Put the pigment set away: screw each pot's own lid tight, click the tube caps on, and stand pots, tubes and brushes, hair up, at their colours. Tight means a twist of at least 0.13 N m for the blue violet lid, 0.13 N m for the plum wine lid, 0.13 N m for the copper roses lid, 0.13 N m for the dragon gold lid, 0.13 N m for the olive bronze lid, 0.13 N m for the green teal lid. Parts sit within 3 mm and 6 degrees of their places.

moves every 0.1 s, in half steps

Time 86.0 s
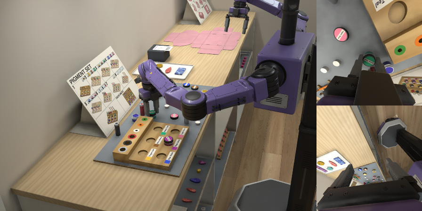C529 R601664735479592467584500446094e685650730 L483711607500600500413500451037e526662535

L509414461500424500500
L516416433500422500500
L520428412500420500500
L524456396500420498500
L527484388500420498500
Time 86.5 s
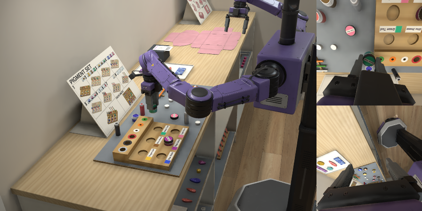C529 R601664735479592467584500446094e685650730 L486696594499600501453500412037e530654523

L527514392498420498500
L524538402498420498500
L517546427500422498500
L512542453500428500500e526510465
L507530477500448500500e514508482
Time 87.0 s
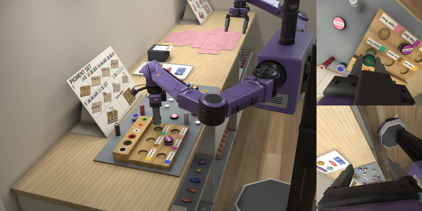C529 R601664735479592467584500446094e685650730 L490701577500600500506500400037e539653509

Le505506493
hold
hold
hold
hold
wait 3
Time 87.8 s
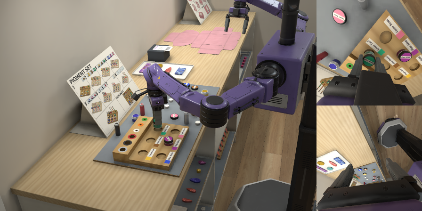C529 R601664735479592468584500446094e685650730 L490703576500600500518500402037e540654508

L500516500
L500530500
L500534500
L500528500
L500516500500500500500
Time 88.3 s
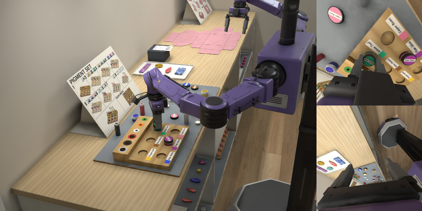C529 R601664735479592468584500446094e685650730 L490708576500600500518500402037e540655508

hold
hold
hold
L500502500500500500512
hold
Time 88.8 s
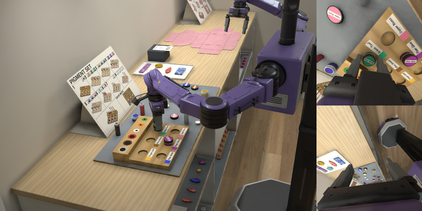C529 R601664735479592468584500446094e685650730 L490709576500600500518500402049e540655508

hold
hold
L500496498
L500480498
L502460504500494500500
L509442529500468500500
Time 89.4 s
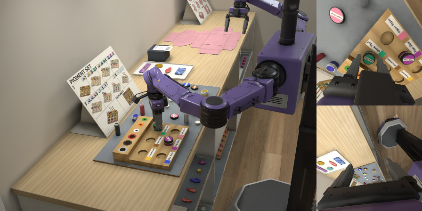C529 R601664735479592468584500446094e685650730 L490705576500600500520500402049e540655508

L519436559500438500500
L533446595500406500500e460484552
L542460620500382500500
L546476636500370500500
L550486641500364500500
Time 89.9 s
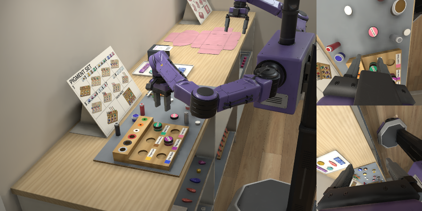C529 R601664735479592468584500446094e685650730 L497696596499600500578500437049e533651518

L552496643500362500500e451466605
L551502645500360500500e459462608
L551508645500360500500e464466619
L549514645500362500500
L549520645502362500500
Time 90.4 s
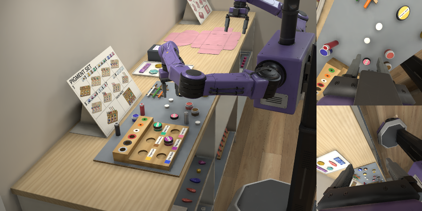C529 R601664735479592468584500446094e685650730 L507697625500600499596500527049e525643541

L550524643502362500500e493462630
L550530643502360502500e502468635
L548536639502360502500e510478634
L544542626502360502500e519478627
L537546609502364502500e523488611
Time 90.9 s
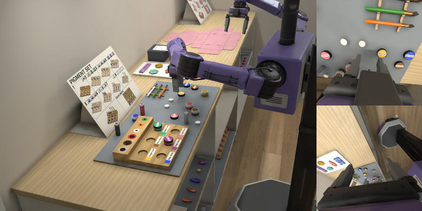C529 R601664735479592468584500446094e685650730 L516703650500600499543501590049e525637568

L529542580502382502500
L520534555504406502500
L510522531504438500500
hold
hold
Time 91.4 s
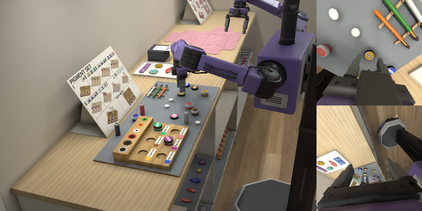C529 R601664735479592468584500446094e685650730 L520709661500600500483500599049e529635580

hold
hold
hold
L500512500
L500524500
L500536500
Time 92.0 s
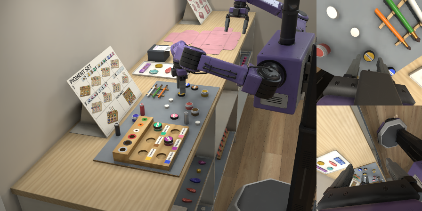C529 R601664735479592468584500446094e685650730 L520711661500600500482500598049e529636580

L500538500
L498532498e496520504
L500524498e496518502
L500514498
hold
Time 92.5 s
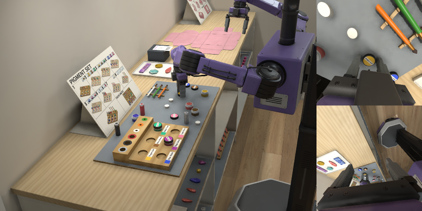C529 R601664735479592468584500446094e685650730 L520717661500600500482500598049e528639581

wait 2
L500500500500500500460
L500500500500500500460
L500500500500500500490
L500500500500500500490
L500498500500500500490
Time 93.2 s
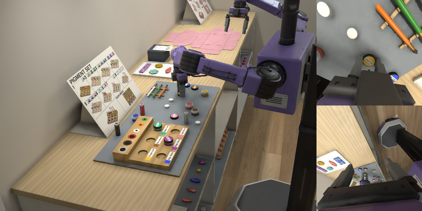C529 R601664735479592468584500446094e685650730 L520717661500600500482500598037e528639581

L502482498
L510460497
L531438494
L557424491e510448485
L588430484e512444481
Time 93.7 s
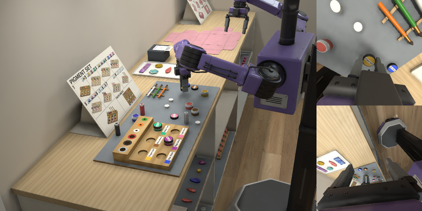C529 R601664735479592467584500446094e685650730 L526708660500600501482499598037e529633579

L611446481e514448484
L617470478e513458489
L613488479e512468497
L591504482e510480503
L566510488e507488507
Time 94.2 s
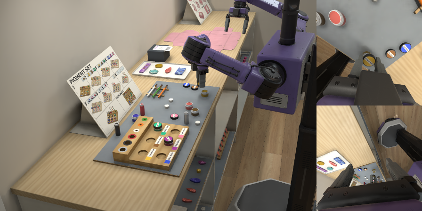C529 R601664735479592467584500446094e685650730 L547703656500600500482500598037e532625577

L537510492e504496504
L519506496
hold
hold
hold
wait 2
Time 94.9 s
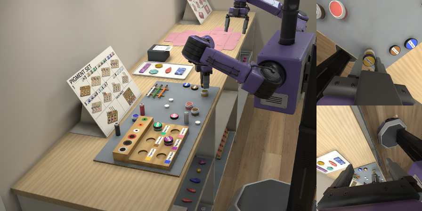C529 R601664735479592468584500446094e685650730 L550704656500600500482500598037e532625577

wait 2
L500510500
L502522500
L502532500
L500534500
L500532500
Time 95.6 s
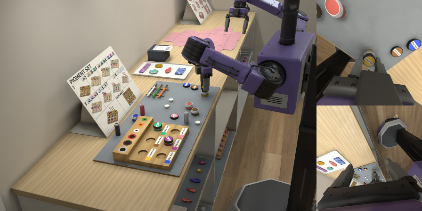C529 R601664735479592468584500446094e685650730 L550708656500600500482500598037e532626578

L500528500500504500500e493520505
L500522500500530500500e490528503
L500516500500564500500e484538498
L500510500500600500500e482546496
L500510500500626498500e481552492
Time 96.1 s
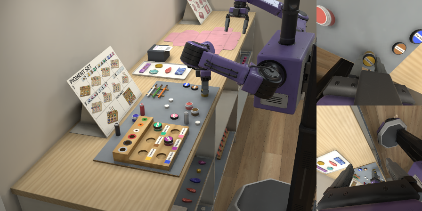C529 R601664735479592468584500446094e685650730 L550712656500600500509500600037e530631579

L500510500500642498500e481558492
L500510500498650498500e481562490
L500510500500652500500e485560494
L500510500500654500500e487562494
L500510500500654498500e489556493
